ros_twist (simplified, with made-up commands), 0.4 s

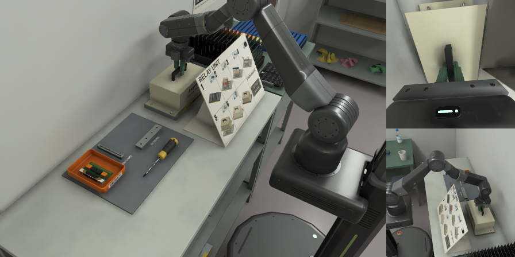R 700 -157 131, -1 0 -100, -100 0 1, 14. Base. Camera 75 901 934, 34 -66 -68, -87 -50 5

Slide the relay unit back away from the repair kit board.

twist: {linear: {x: 0.053, y: -0.100, z: -0.003}, angular: {x: 0.00, y: 0.00, z: 0.00}}
gripper: {position: 0.000}
cmd_vel: {linear: {x: 0.000, y: 0.000}, angular: {z: 0.000}}
